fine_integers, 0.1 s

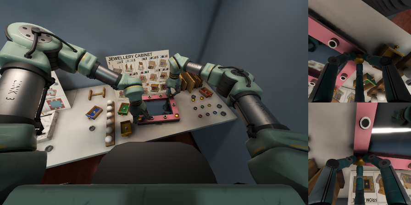R 616 -121 857, 0 0 -100, 29 96 0, 20, tips 0 -18 147, 16 8 147, -15 9 146. L 417 84 857, 0 0 -100, -95 31 0, 20, tips 0 17 147, 16 -9 146, -16 -9 146. Base. Head 0 50. Camera 104 -1 1379, 64 0 -77, 0 -100 0
61580,-12101,85714,4647,31044,-60,1963,0,-1785,14663,1568,814,14684,-1531,931,14605,41725,8372,85693,18430,-25383,23,1964,0,1675,14655,1613,-875,14629,-1579,-935,14614,0,0,0,-14,8725

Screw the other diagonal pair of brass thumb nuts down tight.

61635,-12124,85775,14275,27984,-74,512,0,-782,14239,225,97,13959,-457,149,14032,41755,8353,85778,10611,-29582,81,476,0,785,14249,413,-192,14011,-392,-416,14090,4,-2,-5,-40,8722
